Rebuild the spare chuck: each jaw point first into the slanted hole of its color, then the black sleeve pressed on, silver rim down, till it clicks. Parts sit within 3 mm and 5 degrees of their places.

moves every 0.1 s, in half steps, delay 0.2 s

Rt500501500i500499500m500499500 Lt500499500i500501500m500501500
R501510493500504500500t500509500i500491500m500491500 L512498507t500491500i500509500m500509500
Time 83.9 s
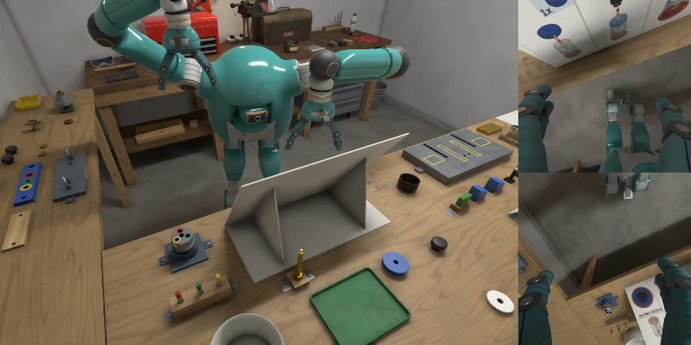C538 R450572445500600500600500505126t500425646i512574647m488574647e389543476 L539613432499600500400499495126t500575645i512426647m488426647e601568472

R505526482500512500500t500512500i500488500m500488500 L533498522t500488500i500512500m500512500
R509542469500520500500t500511500i500489500m500489500 L557496534t500489500i500511500m500511500
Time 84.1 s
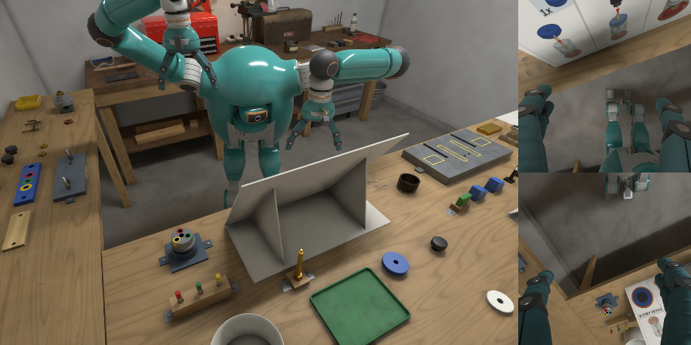C538 R450574444500600500600500502121t500430646i512568647m488568647e389543476 L541613433499600500400499495121t500570646i512432647m488432647e602568473

R513552463500526500500t500508499i500490499m500490499 L574494546t500492500i500511500m500511500
R513558458500528500500t500507500i500489500m500489500 L586492552t500493500i500511500m500511500
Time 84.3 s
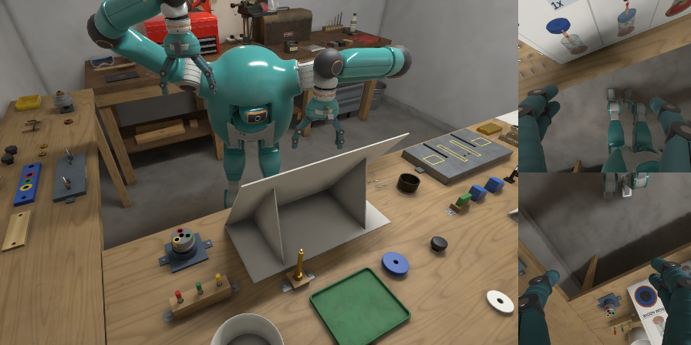C538 R451577442500600500600500496109t500436646i512562647m488562647e389544474 L546613436499600500400499495109t500564646i512438647m488438647e606568478

R513560458500528500500t500506500i500489500m500489500 L590492556t500494500i500511500m500511500
R512560456500528500500t500506500i500488500m500488500e511512481 L593492557t500494500i500511500m500511500
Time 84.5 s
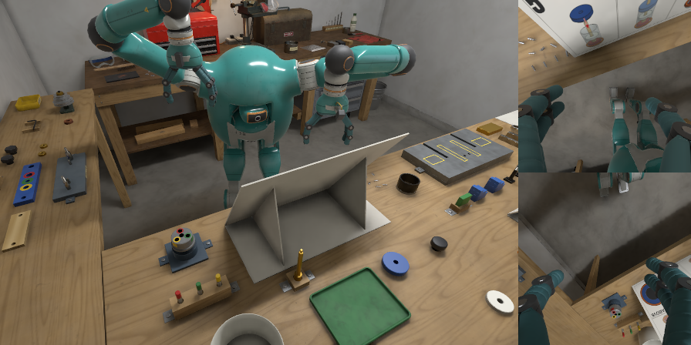C538 R453584437500600500599500486098t500441646i512556647m488556647e390546472 L555612441499600499400499495099t500560646i512444647m488444647e613569486

R512558456498528501500t500507500i500489500m500489500e514508482 L590494556t500494500i500504500m500504500
R511558459498528501500t500508500i500489500m500489500e514512480 L590492556t500493500i500504500m500504500
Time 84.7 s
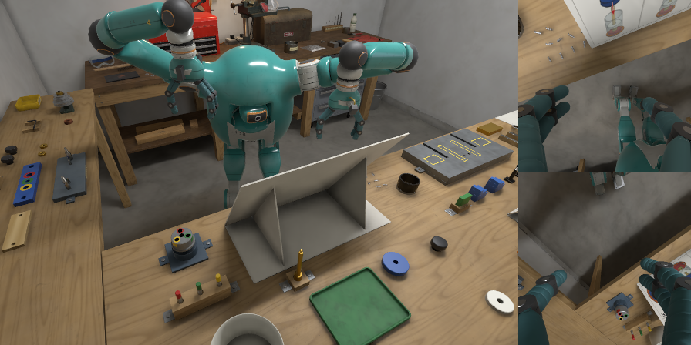C538 R454590433500600501597500475088t500444646i512549647m488549647e392548470 L565611447499600499400499495089t500556646i512450647m488450647e619570497

R511558459500528500500t500508500i500488500m500488500e514516478 L592492555t500492500i500503500m500503500
R510554462500526500500t500509500i500488500m500488500e514516480 L589494554t500493500i500509499m500509499
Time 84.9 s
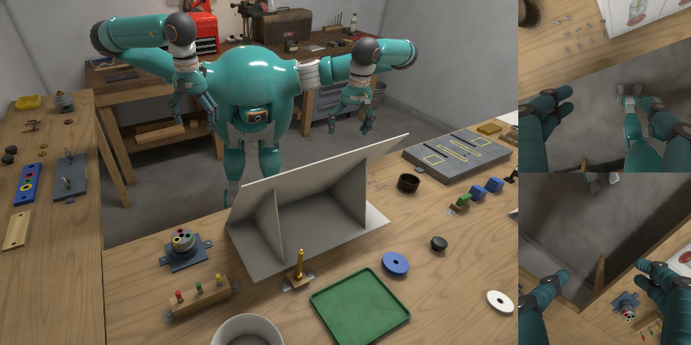C538 R455597428500600500594500465077t500449646i512543647m488543647e393549467 L575610453499600499400499495083t500552646i512452647m488452647e623571508

R508546467498522501500t500509500i500488500m500488500 L587494555t500500499i500502500m500502500
R505530479500514500500t500509500i500488500m500488500 L577494547503500501500t500500499i500501500m500501500
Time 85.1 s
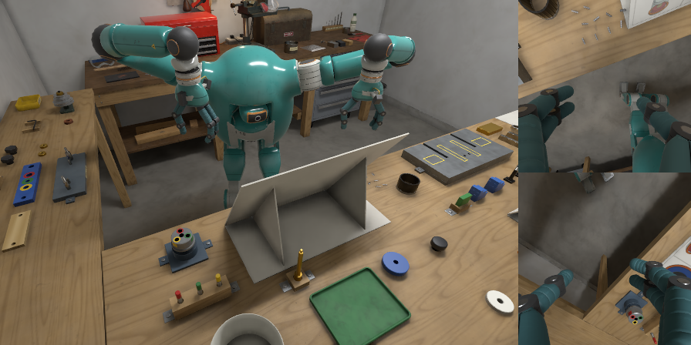C538 R456603424500600501590501456065t500453646i512536647m488536647e395551465 L585610459499600499400499495075t500548646i512456647m488456647e625573519

R502512490499506498500t500511500i500487500m500487500 L561494537t500499499i500497500m500497500
Rt500512500i500489500m500489500 L538496523t500498500
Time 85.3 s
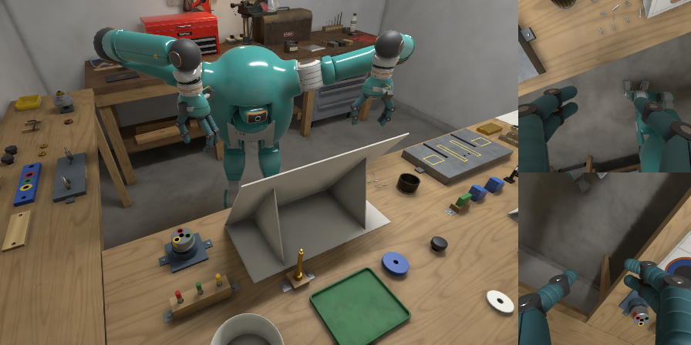C538 R457606421499600501587501451053t500459646i512529647m488529647e396552463 L593609465499600500400499495074t500548645i512457647m488457647e626574528

Rt500512500i500494500m500494500 L516498510
Rt500513500i500496500m500496500
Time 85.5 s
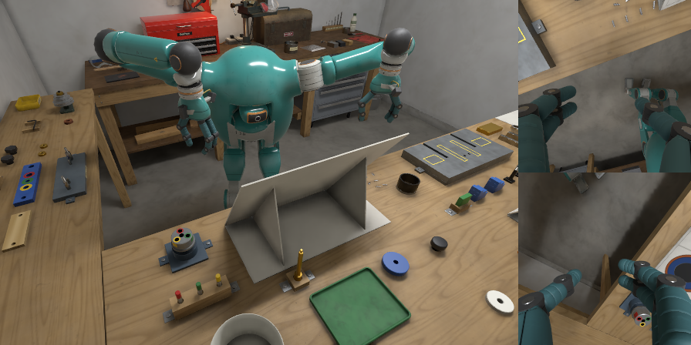C538 R457606421500600500587500450039t500466646i512522647m488522647e396552463 L598608468499600500400499495074t500547645i512456647m488456647e626575533

Rt500502499i500498499m500498499
Rt500511496i500490497m500490497
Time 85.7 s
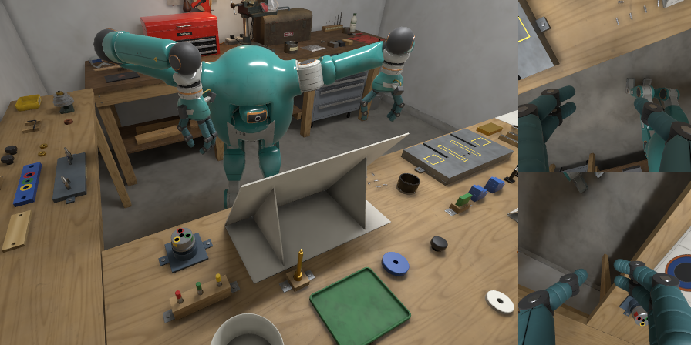C538 R457606421500600500587500450029t500473646i512519647m488519647e396552463 L598608468499600500400499495074t500546645i512455646m488455646e626575533

Rt500505500i500499500m500499500
Rt500511497i500493498m500493498 B502498501
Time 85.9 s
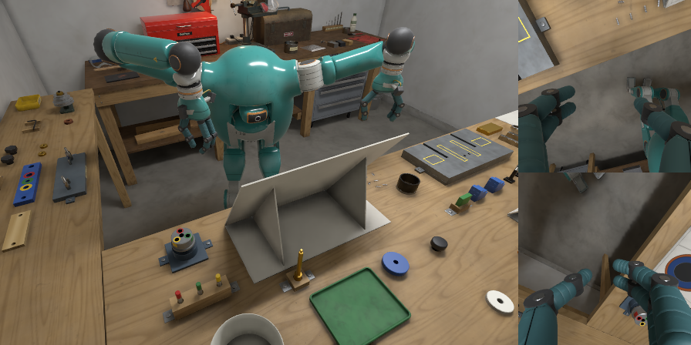C538 R457606421500600500587500450024t500476645i512516646m488516646e396552463 L598608468499600500400499495074t500546645i512455646m488455646e626575533

Rt500519493i500488495m500488495 B506495505
R499500498t500501500i500501500m500501500 B513489510
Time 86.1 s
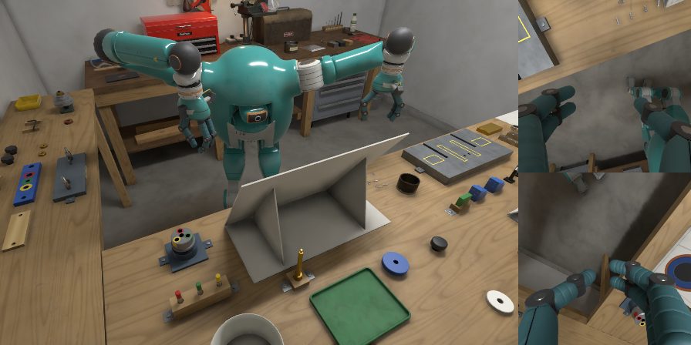C538 R457606421500600500587500450016t500482644i512514646m488514646e396552463 L598608468499600500400499495074t500546645i512455646m488455646e626575533

Rt500494503i500508502m500508502 B520483514
Rt500489505 B526478518
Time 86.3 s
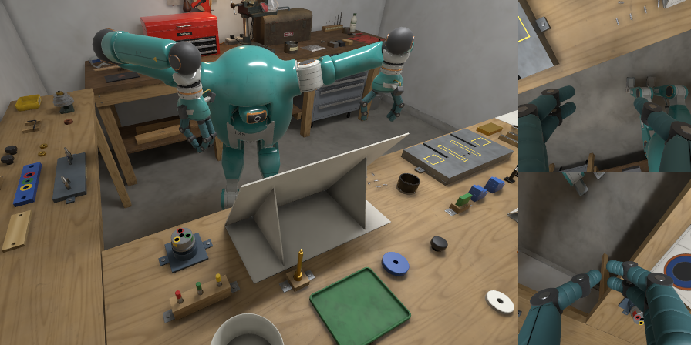C538 R457606418500600500588500452000t500492640i512507643m488507643e395552459 L598608467499600500400499494074t500546645i512455646m488455646e624575532

Ri500506502m500506502 B531475522
B536471525
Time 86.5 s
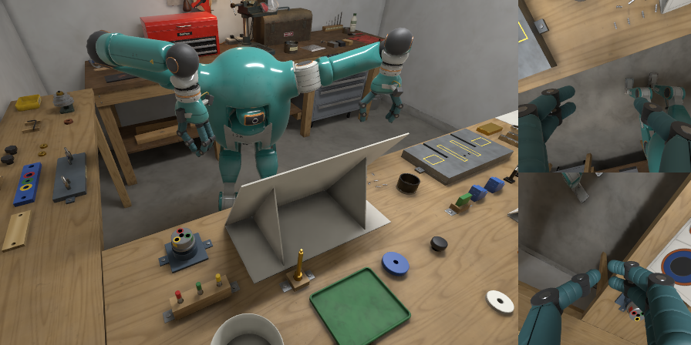C538 R456606412500600500589500454016t500483645i512516646m488516646e393552451 L595608464499600500400499491074t500546645i512455646m488455646e620575530

B539468528
B542466530
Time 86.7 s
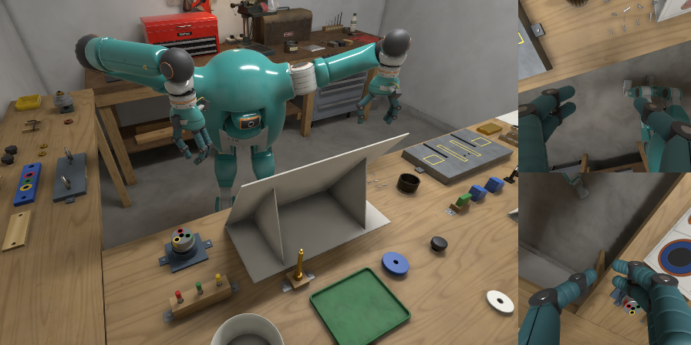C538 R455606403500600500590500457020t500481645i512518646m488518646e391552440 L592608461499600500401499487074t500546645i512455646m488455646e615575527

B543465531
B544465531
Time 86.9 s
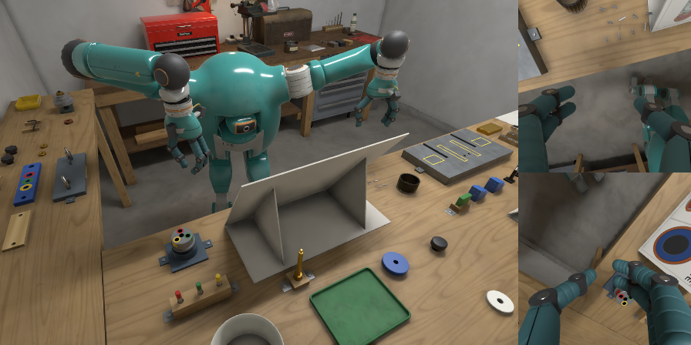C538 R455606392500600500592500461020t500481645i512518647m488518647e389552427 L589608456499600500401499483074t500546645i512455646m488455646e608575524

B543466530
B541467529
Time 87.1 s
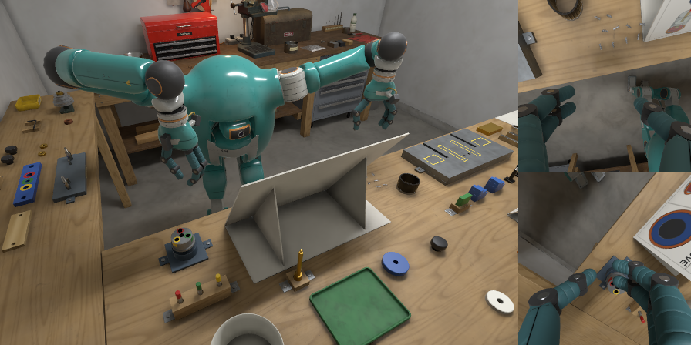C538 R455606381500600500594500466020t500481645i512518647m488518647e388552412 L586608451499600500402499478074t500546645i512455646m488455646e602575519

B538469527
R501500502 B534472525
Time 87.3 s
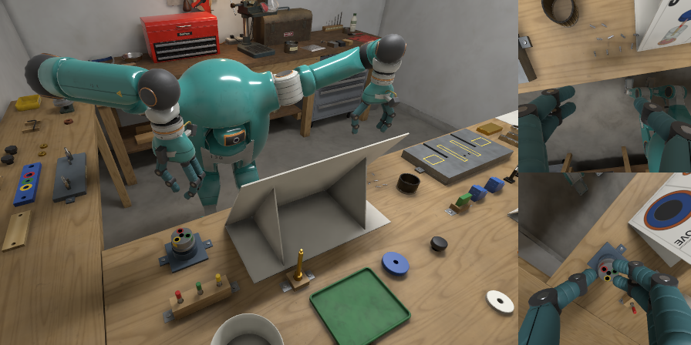C538 R455606370500600500595500470020t500481645i512518647m488518647e387552398 L583608446499600500403499474074t500546645i512455646m488455646e596575515

B530475521
B524479518
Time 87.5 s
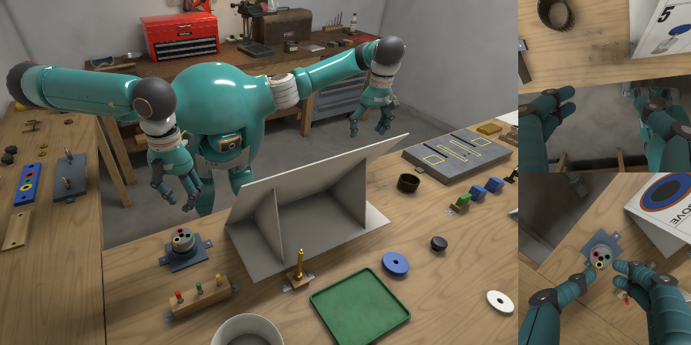C538 R456606361500600500596500474020t500481645i512518647m488518647e387552387 L581608441499600500405499470074t500546645i512455646m488455646e591575511

B518485513
B512490509
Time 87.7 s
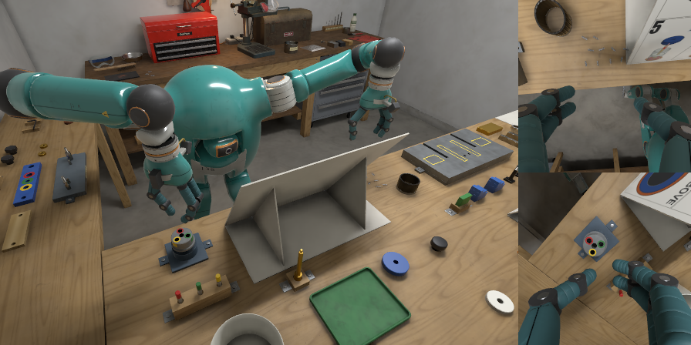C538 R457607353500600500597500477020t500481645i512518647m488518647e387552378 L579608437499600500406499467074t500546645i512455646m488455646e588575508

hold
hold
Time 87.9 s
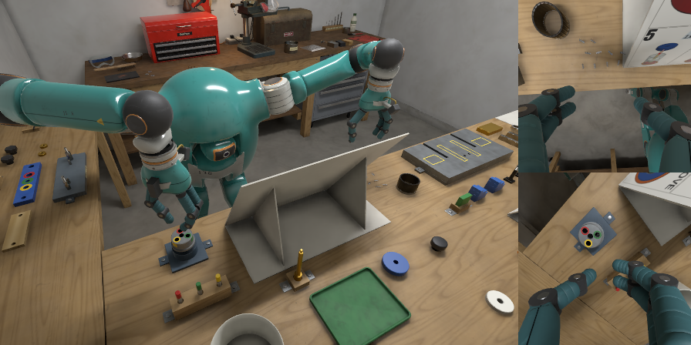C538 R457607351500600500598500478020t500481645i512518647m488518647e387552374 L578608436499600500406499466074t500546645i512455646m488455646e586575507

hold
hold
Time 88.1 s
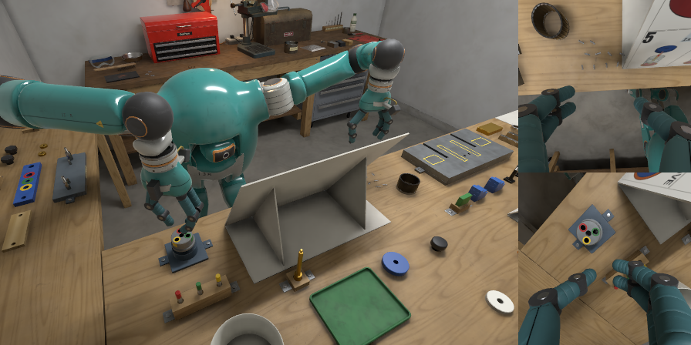C538 R457606351500600500598500478020t500481645i512518647m488518647e387552373 L579608437499600500406499466074t500546645i512455646m488455646e586575507

hold
R498512479
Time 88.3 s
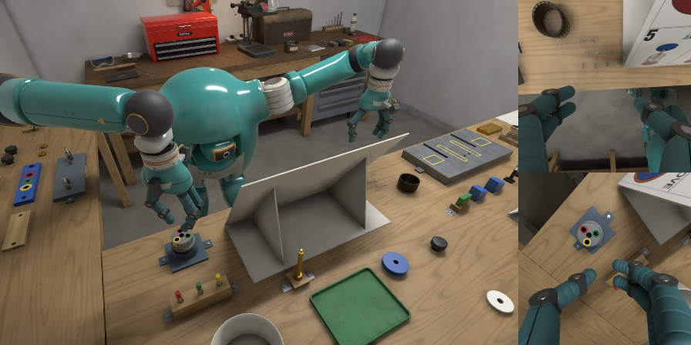C538 R457606351500600500598500478020t500481645i512518647m488518647e387552374 L579608437499600500406499466074t500546645i512455646m488455646e586575507

R500524460
R501536439
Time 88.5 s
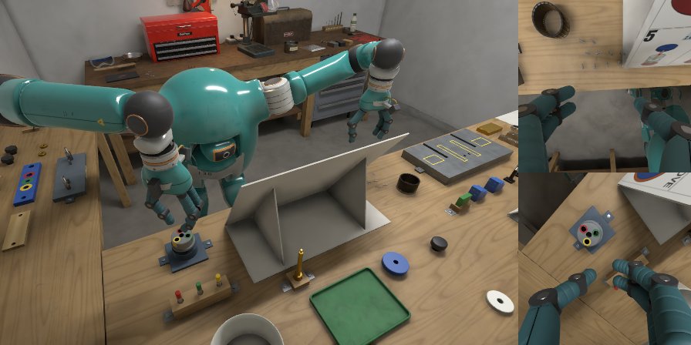C538 R457607349500600500598500478020t500481645i512518647m488518647e387553373 L579608437499600500406499466074t500546645i512455646m488455646e586575507

R500544424
R499550416e528530480
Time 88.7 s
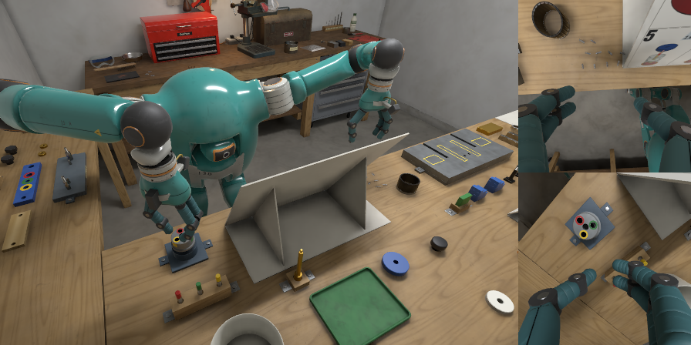C538 R458611343500600500598500478020t500481645i512518647m488518647e389555371 L579608437499600500406499466074t500546645i512455646m488455646e586575507

R498552419e531530481
R499556438e524532481
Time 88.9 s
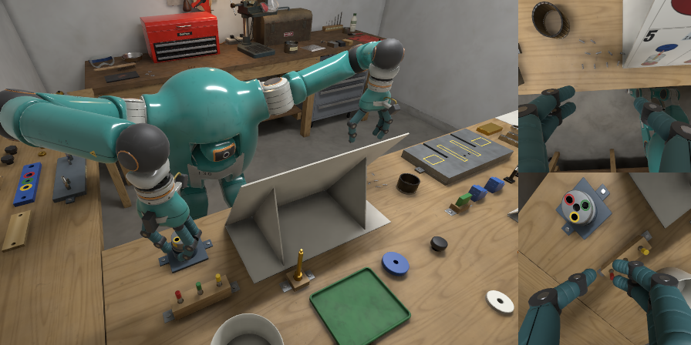C538 R457616334500600501598500478020t500481645i512518647m488518647e392559369 L579608437499600500406499466074t500546645i512455646m488455646e586575507

R498562461e514530484
R500556482
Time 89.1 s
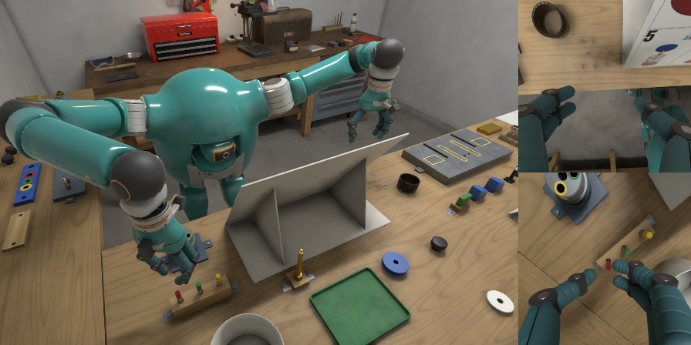C538 R457622327500600501598500478020t500481645i512518647m488518647e395562367 L579608437499600500406499466074t500546645i512455646m488455646e586575507

R500542496
R500524500
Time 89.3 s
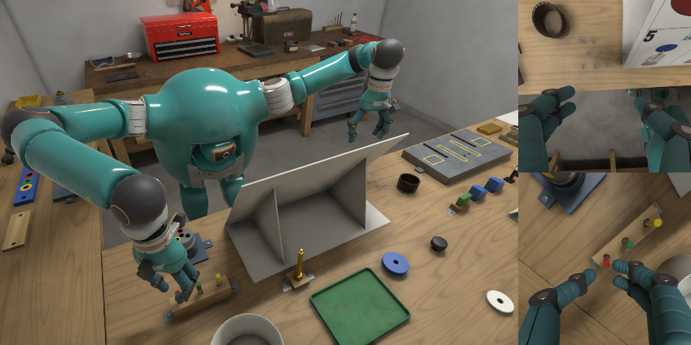C538 R457628324500600501598500478020t500481645i512518647m488518647e396565365 L579608437499600500406499466074t500546645i512455646m488455646e586575507

R500508500
hold
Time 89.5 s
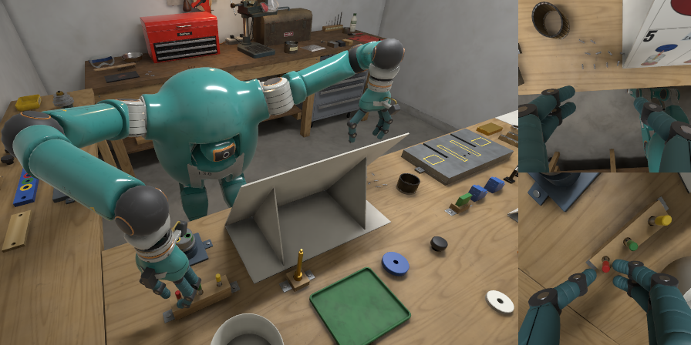C538 R457631324500600500598500478020t500481645i512518647m488518647e395566365 L579608437499600500406499466074t500546645i512455646m488455646e586575507

hold
hold
hold
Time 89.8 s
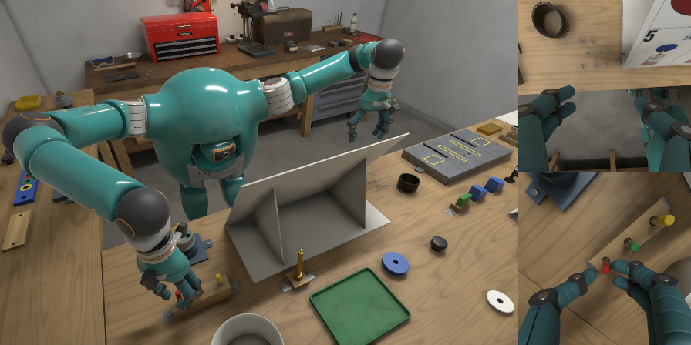C538 R457631324500600500598500478020t500481645i512518647m488518647e395566365 L579608437499600500406499466074t500546645i512455646m488455646e586575507

R501498502t500505500i500495500m500495500
R503498501
R503498501t500505500i500495500m500495500
Rt500505500i500495500m500495500
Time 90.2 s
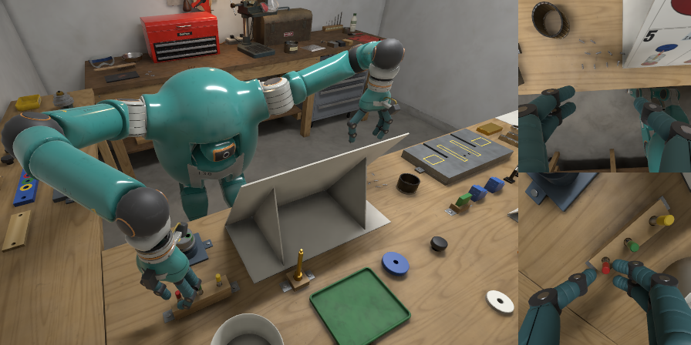C538 R457631324500600500598500478016t500483645i512516647m488516647e395566365 L579608437499600500406499466074t500546645i512455646m488455646e586575507

Rt500505500i500495500m500495500
Rt500505500i500495500m500495500
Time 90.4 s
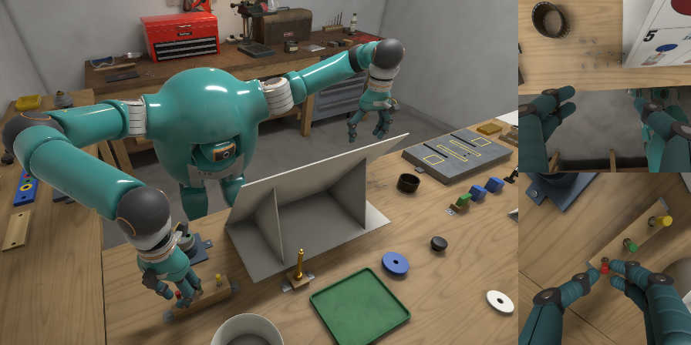C538 R458631324500600500598500478010t500486645i512513647m488513647e396566365 L579608437499600500406499466074t500546645i512455646m488455646e586575507

Rt500503500i500497500m500494500
Rt500499500i500499500m500494500
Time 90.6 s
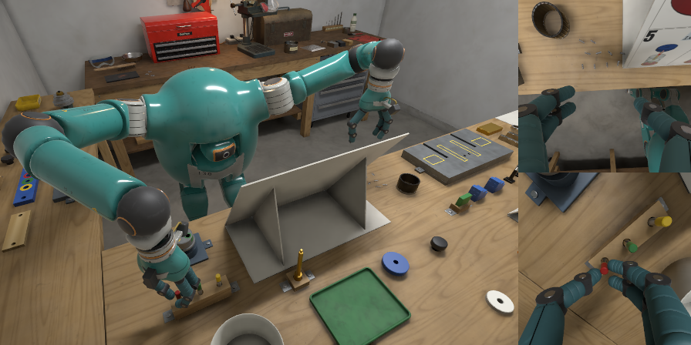C538 R458631325500600500598500478005t500489646i512511647m488510647e395566365 L579608437499600500406499466074t500546645i512455646m488455646e586575507

Rt500504498i500495498m500498499
Rt500509496i500492496m500497497
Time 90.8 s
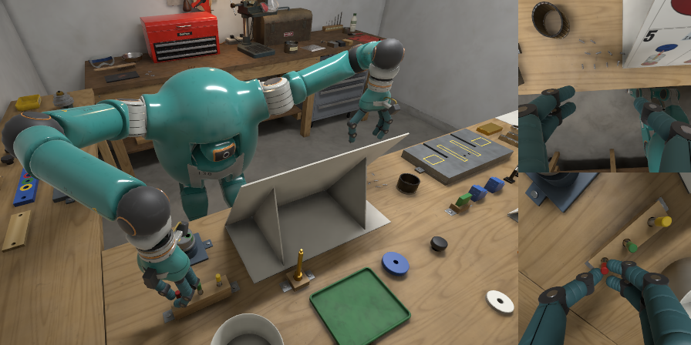C538 R458631325500600500598500478003t500489646i512511648m488507647e396566365 L579608437499600500406499466074t500546645i512455646m488455646e586575507

Rt500512495i500490496m500495497
R500496500i500490496
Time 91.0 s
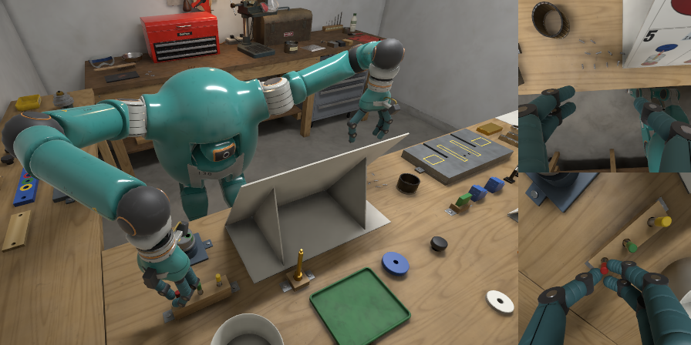C538 R458631325500600500598500478001t500489646i512510647m488505646e395566365 L579608437499600500406499466074t500546645i512455646m488455646e586575507

R500476500i500489496
R500450500i500488495m500498499
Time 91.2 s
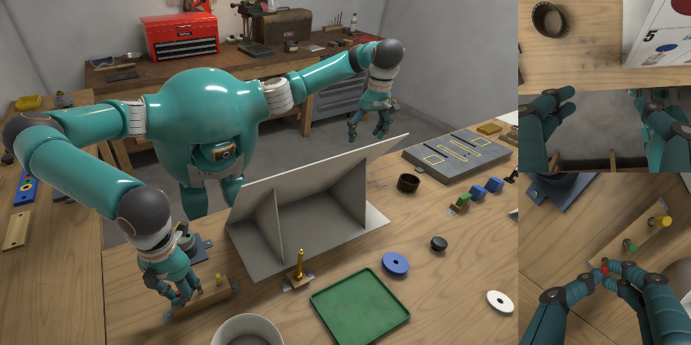C538 R458631325500600500598500478000t500492645i512511647m488503644e396566365 L579608437499600500406499466074t500546645i512455646m488455646e586575507

R498424501
R497412508e503464516
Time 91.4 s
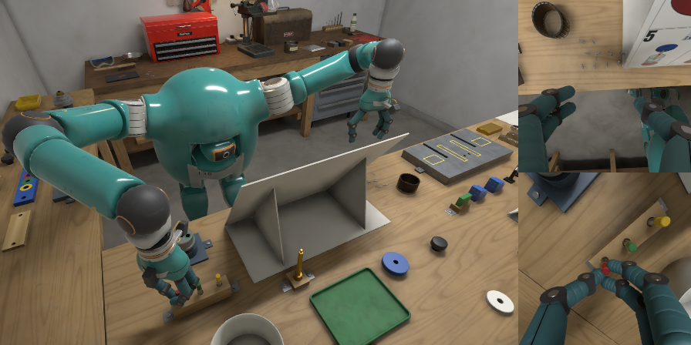C538 R458628324500600500598500478000t500492645i512511647m488502644e396565365 L579608437499600500406499466074t500546645i512455646m488455646e586575507

R494424537496502497500e474458524
R484448568492502493500e436464529
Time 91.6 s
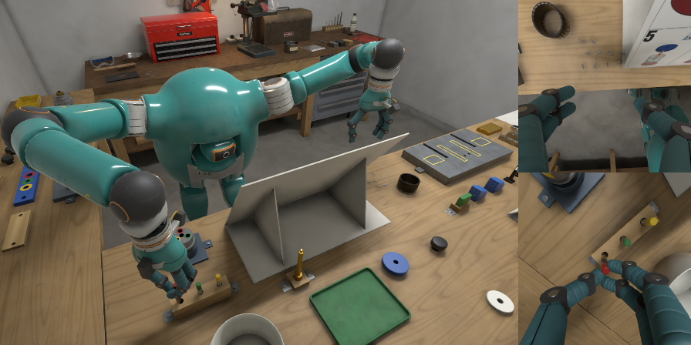C538 R457619325500600500598500478000t500492645i512511647m488502644e396561367 L579608437499600500406499466074t500546645i512455646m488455646e586575507

R477472589490504489500e413476532
R473490600489506487500e410482535
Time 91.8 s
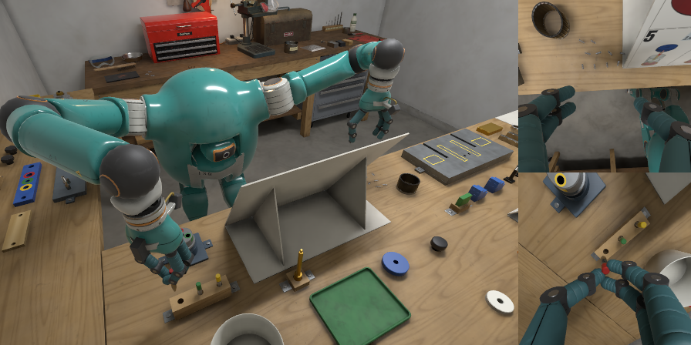C538 R457612330502600498597498477000t500492645i512511647m488502644e390557370 L579608437499600500406499466074t500546645i512455646m488455646e586575507

R475498604488506486500
R475500604491504487500
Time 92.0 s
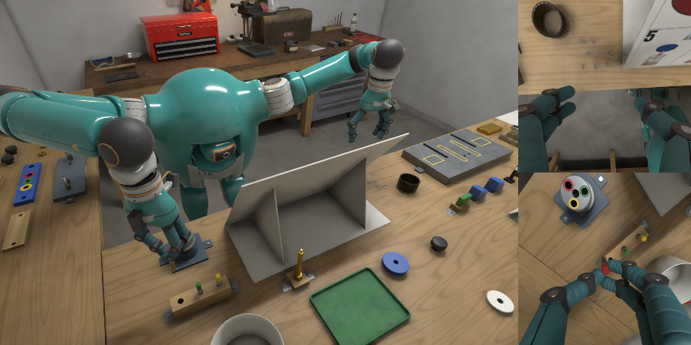C538 R454609340506600494597492476000t500492645i512511647m488502644e380555374 L579608437499600500406499466074t500546645i512455646m488455646e586575507

R477500598492504488500e431512527
R480502586492504488500
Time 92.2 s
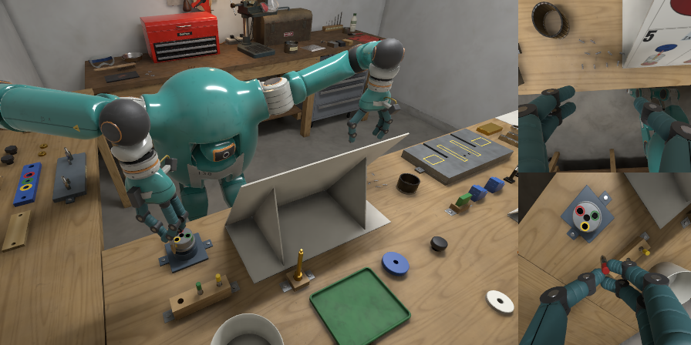C538 R451609351512599489596486474000t500492645i512511647m488502644e371554378 L579608437499600500406499466074t500546645i512455646m488455646e586575507

R487514560496504491500
R495522531498502496500
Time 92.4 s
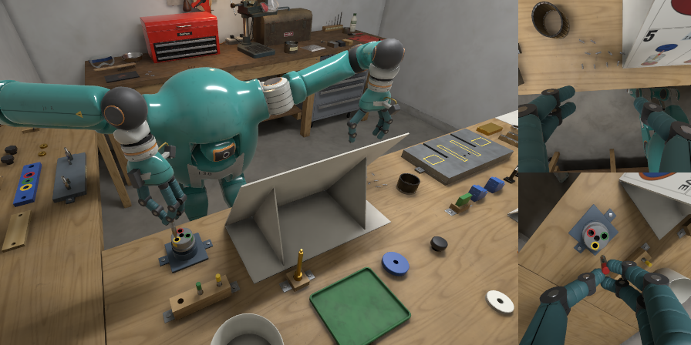C538 R448610363517597484594479473000t500492645i512511647m488502644e365556380 L579608437499600500406499466074t500546645i512455646m488455646e586575507

R499518512
hold
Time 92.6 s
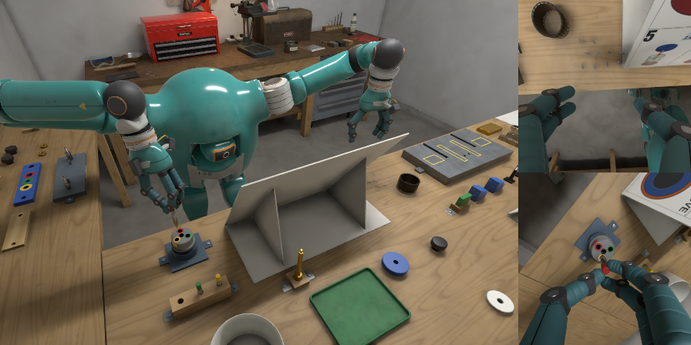C538 R448611367518597483593477473000t500492645i512511647m488502644e363557381 L579608437499600500406499466074t500546645i512455646m488455646e586575507

hold
hold
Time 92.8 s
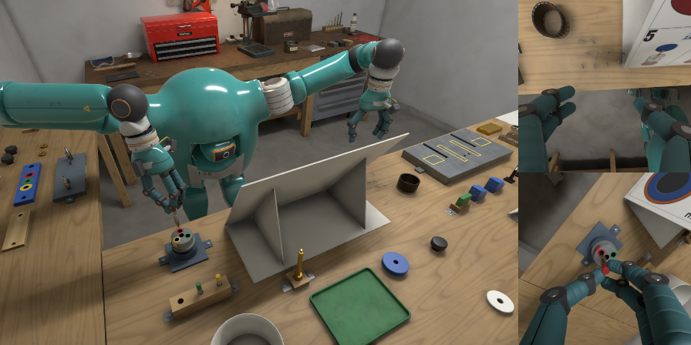C538 R448613368518597483593478472000t500492645i512511647m488502644e363557381 L579608437499600500406499466074t500546645i512455646m488455646e586575507

R500508500
R502518499497500499500
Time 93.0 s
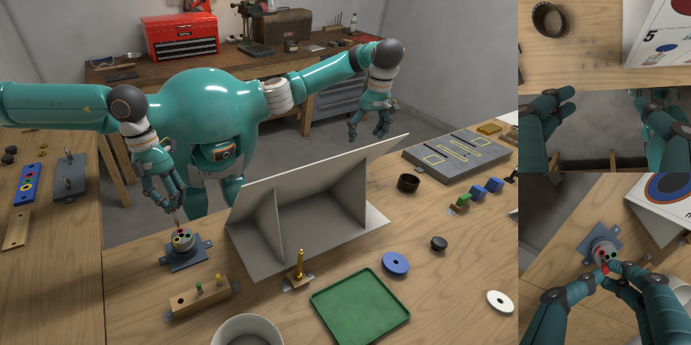C538 R448612368518597483594478473000t500492645i512511647m488502644e363557381 L579608437499600500406499466074t500546645i512455646m488455646e586575507

R501522497
R501522497
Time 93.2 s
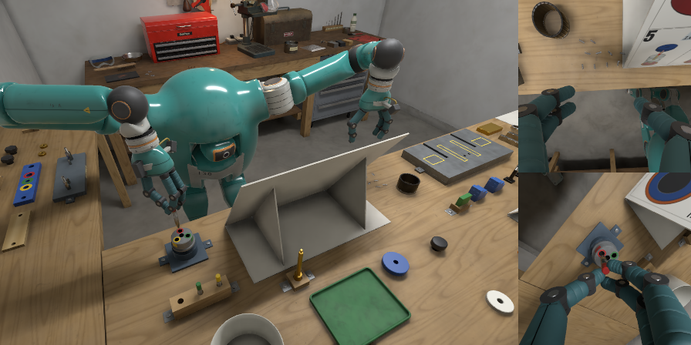C538 R448614367518597482593477473000t500492645i512511647m488502644e363557381 L579608437499600500406499466074t500546645i512455646m488455646e586575507

R502524495
R504528494
